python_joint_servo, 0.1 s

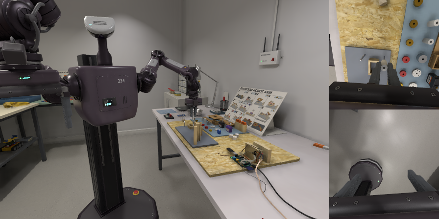R joints -12 139 27 106 -80 48 128, 425 -323 298, 0 0 -100, 0 -100 0, 110. L joints 45 138 -69 124 -61 19 58, 176 543 103, 0 0 -100, 49 87 0, 15. Torso joints 591. Base. Camera 847 -339 410, -72 66 -23, 68 73 -3
right.servo_j([-0.216, 2.431, 0.465, 1.850, -1.401, 0.830, 2.232])
right.gripper.move(0.110)
left.servo_j([0.784, 2.402, -1.204, 2.157, -1.070, 0.334, 1.004])
left.gripper.move(0.015)
torso.move(0.591)
base.move(0.000, 0.000, 0.000)

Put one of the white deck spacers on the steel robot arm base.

right.servo_j([-0.216, 2.432, 0.466, 1.850, -1.401, 0.831, 2.233])
left.servo_j([0.784, 2.393, -1.218, 2.154, -1.060, 0.322, 1.004])
left.gripper.move(0.000)
